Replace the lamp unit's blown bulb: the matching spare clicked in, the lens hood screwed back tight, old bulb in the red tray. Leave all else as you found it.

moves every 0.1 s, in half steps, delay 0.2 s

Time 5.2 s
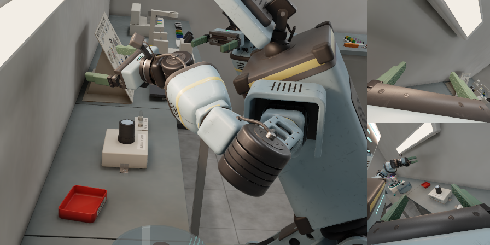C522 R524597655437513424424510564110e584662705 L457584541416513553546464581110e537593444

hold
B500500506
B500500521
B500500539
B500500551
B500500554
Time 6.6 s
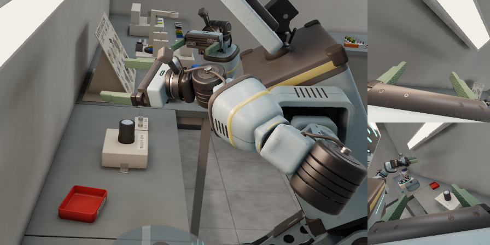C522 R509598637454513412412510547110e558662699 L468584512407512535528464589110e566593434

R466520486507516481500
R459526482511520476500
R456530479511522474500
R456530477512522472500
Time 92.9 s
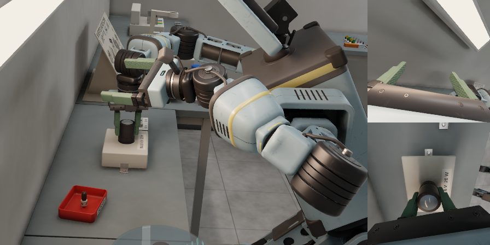C522 R468655597500600500596500529046e504598665 L468584512407512534528464589110e566593434

hold
hold
hold
R500496500500498500500
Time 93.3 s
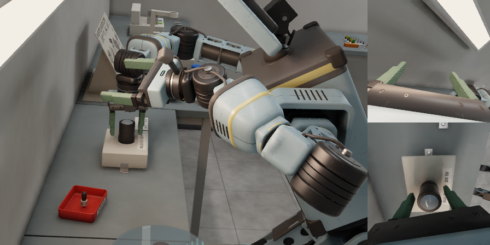C522 R468655597500600500596500527072e504598665 L468584512407513534528464589110e566593434

R500488500501494502500
R498476501504488507500
R498464501506480510500
R499456502507474512500
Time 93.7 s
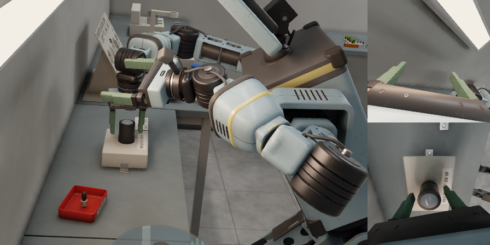C522 R468653597498600501595501530072e504598665 L468584512407513534528464589110e566593434

R499450502508470515500
R499452502508468515500
R503460503508468515500
R507470504510468515500e510472509
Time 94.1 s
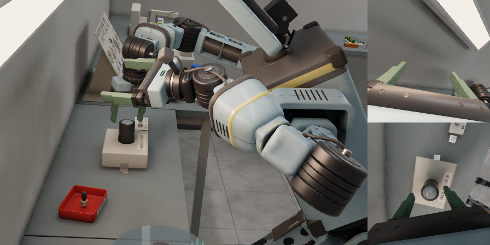C522 R468643597488599505587508549072e506592665 L468584512407512534528464589110e566593434

R511480505510468515500e511472511
R513484506508468515500e510482515
R513486504508468515500
R513486504508468515500
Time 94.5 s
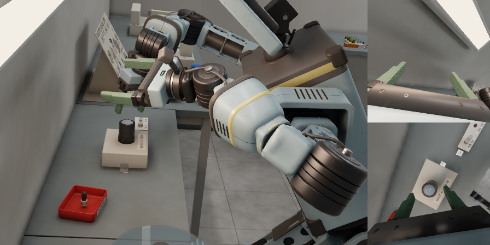C522 R469637598475596507571513570072e508586667 L468584512407512534528464589110e566593434

R515486504510468515500
R513486504510470515500
R513486504508468515500
R513486504508468515500
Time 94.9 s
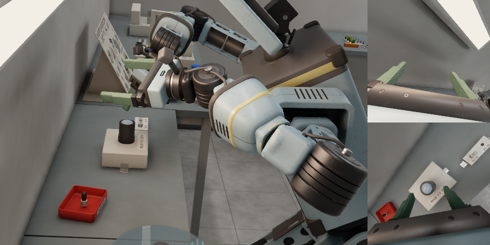C522 R473634599462592506550515585072e510583671 L468584512407513534528464589110e566593434

R516486502508468515500
R516486502508468515500
R514484502508468515500e515488519
R514484502508468515500e517488521
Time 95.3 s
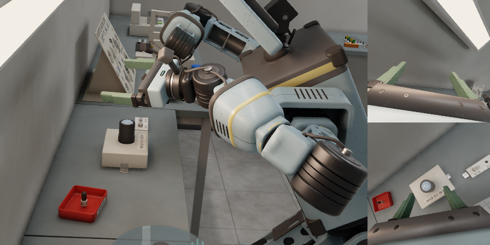C522 R476631600450587501525513596072e512581675 L468584512407512534528464589110e566593434

R516486502510470515500e516490525
R516486502508468515500
R516486502509468513500
R514486502509472513500
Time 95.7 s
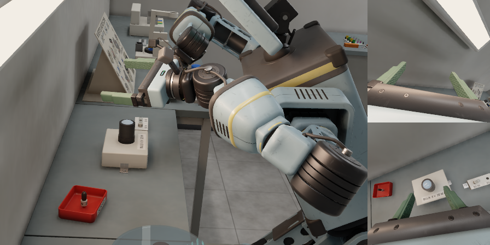C522 R479627600441580494500508600072e516579680 L468584512407512534528464589110e566593434

R513488499507476512500
R509492498504482507500
R506496500503488505500
R502498501
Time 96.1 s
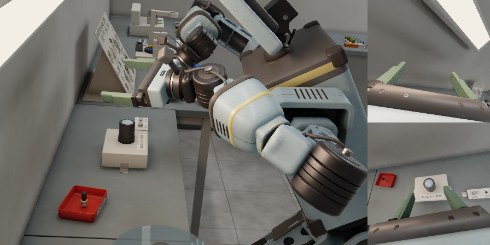C522 R482624600436575485479501598072e519579685 L468584512407512534528464589110e566593434

hold
R500500500500500500500
hold
hold
